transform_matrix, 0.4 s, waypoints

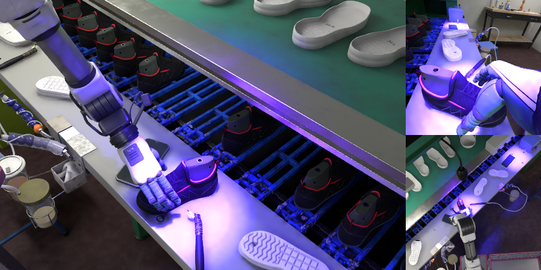R 319 -654 849, 13 -43 -89, -96 -29 0, 94, tips 15 -8 124, 21 101 125, 4 101 125, -13 102 121. Camera -274 -729 1552, 73 -1 -68, -1 -100 0
matrix: 0.264 -0.956 0.130 0.319 -0.854 -0.294 -0.428 -0.654 0.448 0.002 -0.894 0.849; gripper: 0.094; thumb: 0.015 -0.008 0.124; index: 0.021 0.101 0.125; middle: 0.004 0.101 0.125; ring: -0.013 0.102 0.121

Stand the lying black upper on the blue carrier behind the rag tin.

matrix: 0.238 -0.960 0.147 0.320 -0.815 -0.280 -0.508 -0.656 0.529 0.001 -0.849 0.857; middle: 0.004 0.102 0.125; ring: -0.012 0.102 0.122
